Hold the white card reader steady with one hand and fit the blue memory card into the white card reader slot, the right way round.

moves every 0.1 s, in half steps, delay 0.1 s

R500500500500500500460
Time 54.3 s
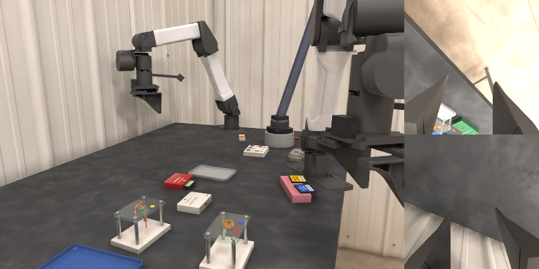C513 R460548559503600501529500404075 L567551369501600499529499404075

R499506482497500503460 L484502502501504502500
R496514455492500510460 L458504505499508502500
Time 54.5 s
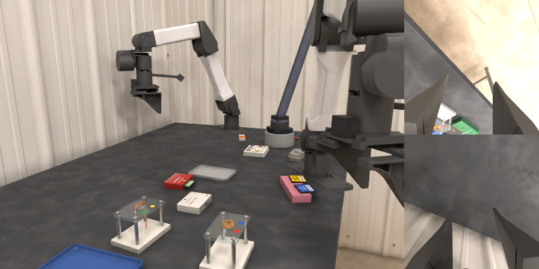C513 R460548558503600501529500404058 L567551369500600499529499404075

R496526422486500516465 L426508511497516505500
R499534397480500520500 L396516522498524507500
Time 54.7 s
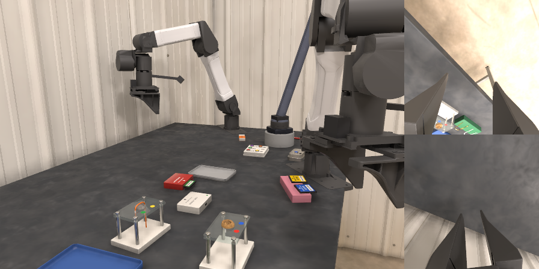C513 R459550554499600498529498404018 L563551369500600498526499403075

R501532382477500523500 L383514533498526507500
R504526377473500522500 L381508542498528507500
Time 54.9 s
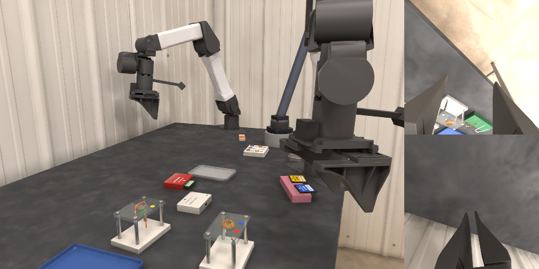C513 R459554544492599491529494405012 L553553371498600499517499401075

R512522377470498520500 L385502549498528509500
R521522378470498518500 L389500557498528509500
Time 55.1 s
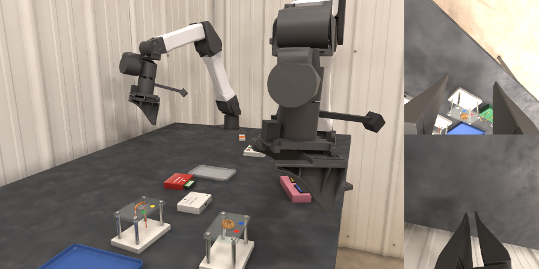C513 R459556532485597483530488405012 L542555374496600499508499400075

R533516377469498515500 L395502563498526509500
R542506377466496513500 L398502569500526508500
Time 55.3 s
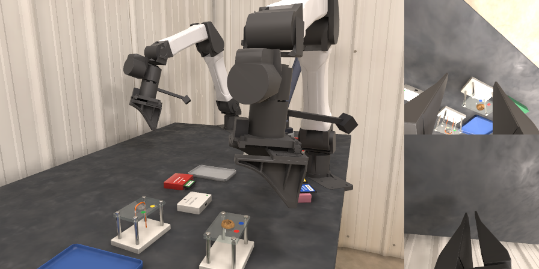C513 R461559521480594474532481407012 L531555379494600499498499400075

R550500379466496511500 L402502574500528508500
R559500387465494509500 L405502579500528508500
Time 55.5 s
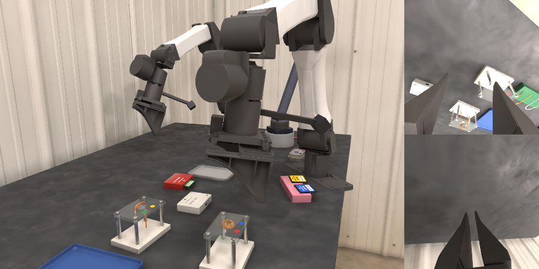C513 R464560509476590464534473410012 L522556386492600500489499401075

R567494393464494505500 L414504587502528508500
R573488395464494504500 L419504590502528508500
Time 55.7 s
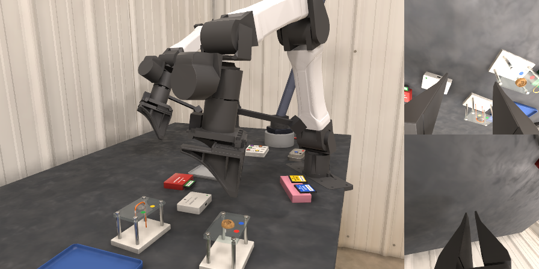C513 R470561499474585454536465414012 L513556393490599501480499402075

R582480397461492502500 L432502585502524506500
R588476402461492500500 L448500576502520506500
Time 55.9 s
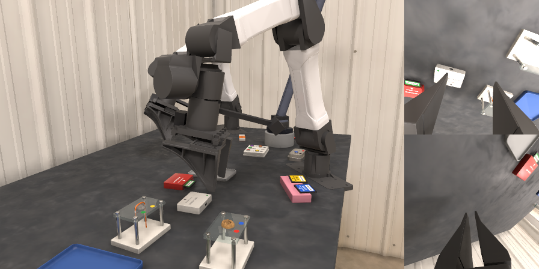C513 R476561489475579445538456419012 L506557401489599503470500404075

R596474410462490496500 L463500564502516506500
R604470418463490493500 L474500548502512506500
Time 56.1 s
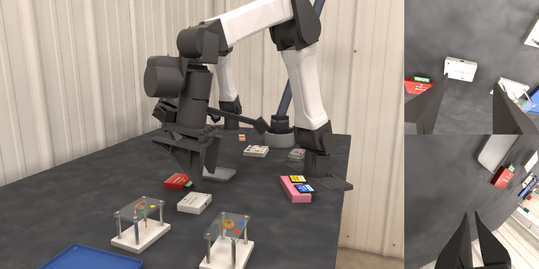C513 R484559480476572435540446426012 L501558407488599505464500407075

R599470430465488495500 L482500532501508504500
R588470443471490493500
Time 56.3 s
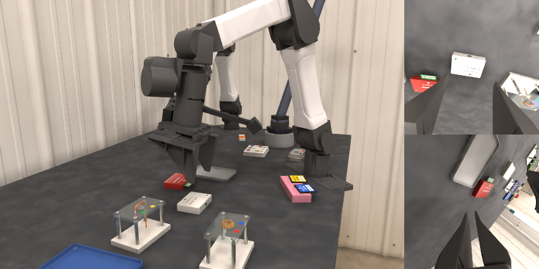C513 R494557472480565427541437434012 L499558411487599506461500408075

R570474461478492494500
R555478473482494494500
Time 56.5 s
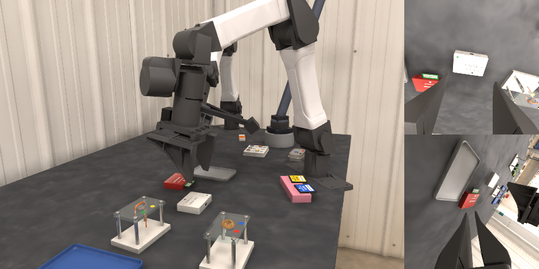C513 R501555467483559421542432440012 L499558412487599506460500409075

R538488486
R521492494495496497500
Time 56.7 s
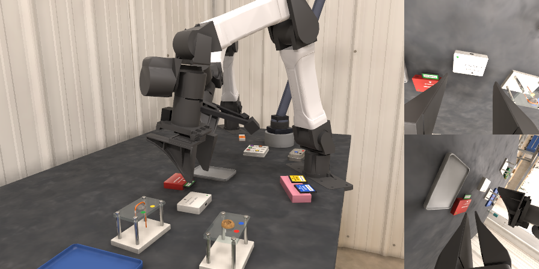C513 R505554465485555418542428444012 L499558412487599506460500409075

hold
R510492499496498499500
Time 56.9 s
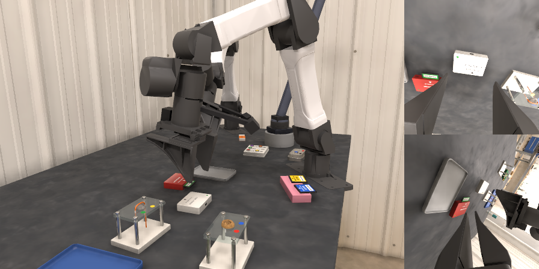C513 R506554465486555418542428445012 L499558412487599506460500409075

hold
R504494501
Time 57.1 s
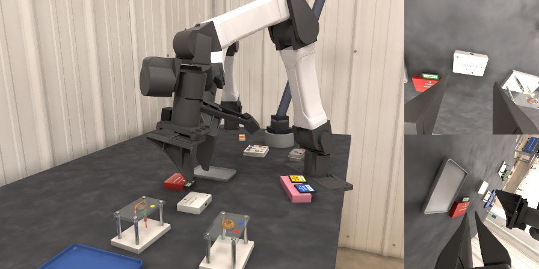C513 R507554465486554417542428445012 L499558412487599506460500409075

hold
L496512507499498498500
L495534512500496494500
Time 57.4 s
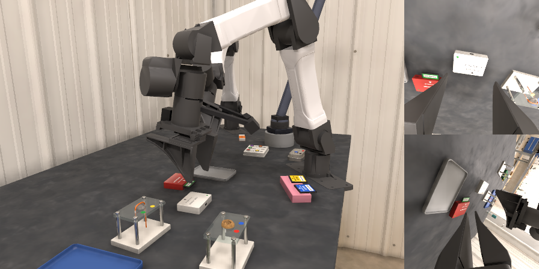C513 R507554465486555417542428445012 L499558412487599506460500409075

L495552512499494490500
L497562511501494489500
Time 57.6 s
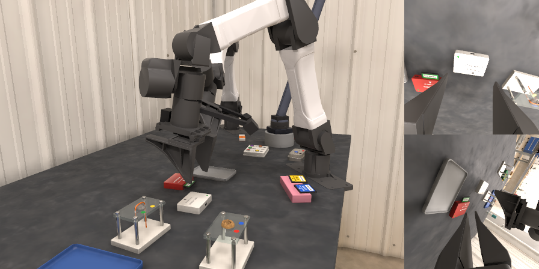C513 R507554465486555417542428445012 L498560413488599505460500408075

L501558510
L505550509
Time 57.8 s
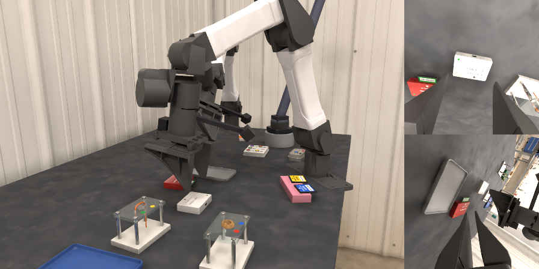C513 R507554465486555417542428445012 L498564413491599505462501408075

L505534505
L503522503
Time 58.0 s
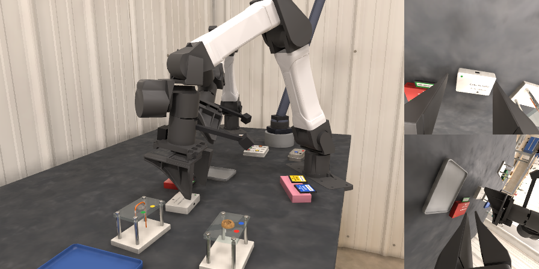C513 R507554465486555417542428445012 L498568414491599506462502407075

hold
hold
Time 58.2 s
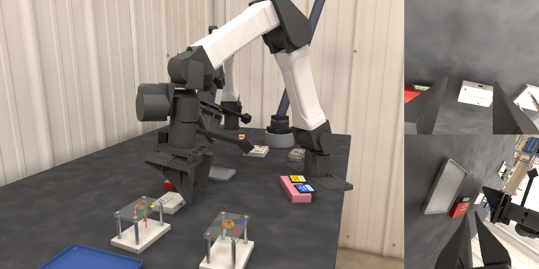C513 R507554465486555417542428445012 L498570414491599506462502407075

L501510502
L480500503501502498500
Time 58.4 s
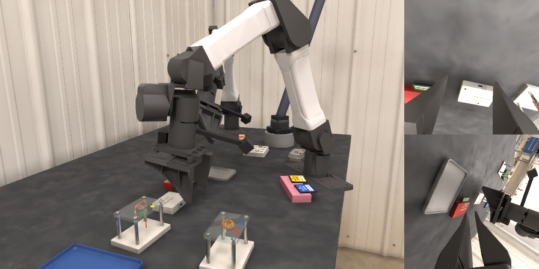C513 R507554465486555417542428445012 L498570414491599506462502407075

L457490503499504498500
L438492502500508500500
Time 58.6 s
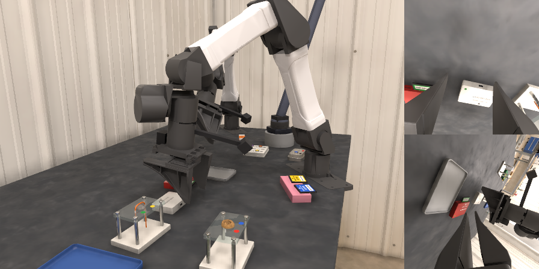C513 R507554465486555417542428445012 L496570415492600506461503408075

L438502500501510502500
L452512500
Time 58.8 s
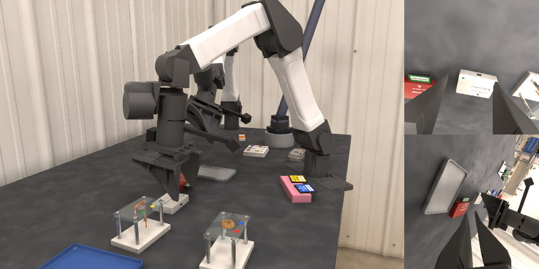C513 R507554465486555417542428445012 L490569415492599506459502409075

L468516502502506499500
L481514505
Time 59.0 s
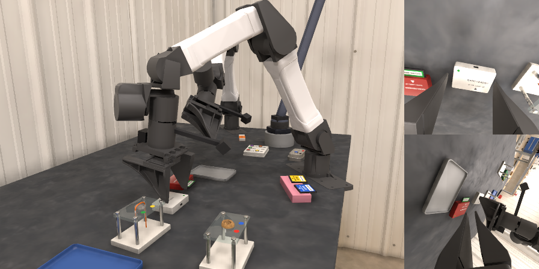C513 R507554465486555417542428445012 L486570414491599506457502410075

hold
hold
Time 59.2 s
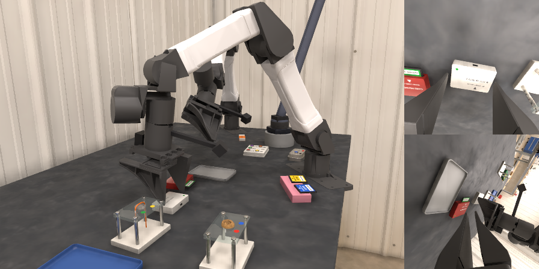C513 R507554465486555417542428445012 L485571414492599506457502410075

hold
L492510502500500500500
L492516502498498501500
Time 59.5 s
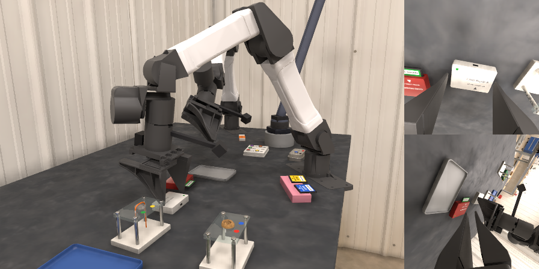C513 R507554465486555417542428445012 L485571414492599506457502410075

L497524503499498498500
L503530505
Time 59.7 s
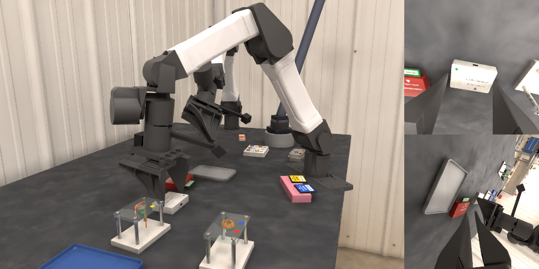C513 R507554465486555417542428445012 L484571414491599506457501410075

L508530506
L507524504
